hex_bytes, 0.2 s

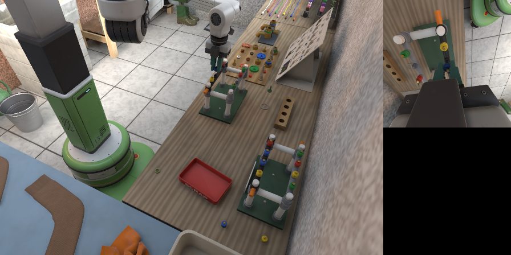R 110 638 934, 0 100 0, -90 0 44, 17. Base. Camera 837, 1 74 68, 100 -1 0

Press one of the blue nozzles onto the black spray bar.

7FF7FF875800800800FFF800800800
